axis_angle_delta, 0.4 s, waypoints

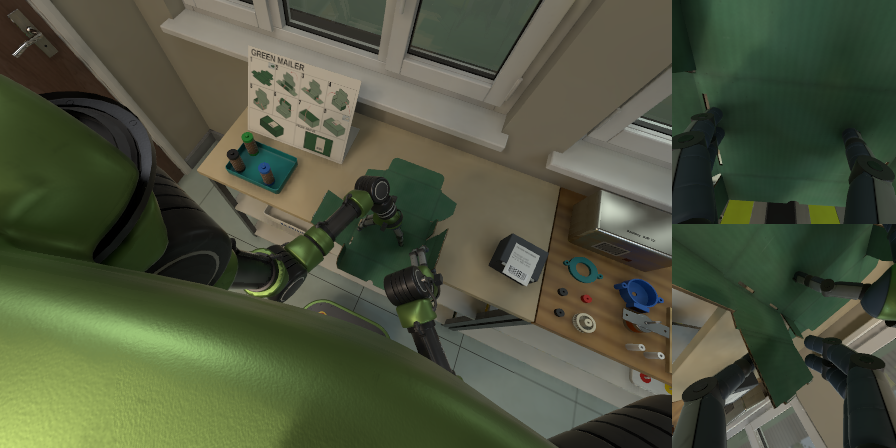R 391 -122 121, 77 -1 -64, 41 78 48, 45, tips 0 -32 146, 12 30 147, -12 30 147. L 454 32 17, -9 0 -100, 0 -100 0, 126, tips 0 75 146, 12 -74 147, -12 -74 146. Base. Camera 83 25 909, 35 17 -92, 43 -90 0

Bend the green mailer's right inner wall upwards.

right position: -5.4 -5.5 -2.0; rotation: 0.82 -0.27 -0.51 13.9; gripper: 4.4; thumb: 0.0 0.0 0.0; index: 0.0 0.0 0.0; middle: 0.0 0.0 0.0
left position: 6.8 -0.1 -0.5; rotation: -0.50 0.06 -0.86 0.4; gripper: 11.6; thumb: 0.0 -0.5 0.2; index: 0.0 1.2 0.4; middle: 0.0 0.0 0.0
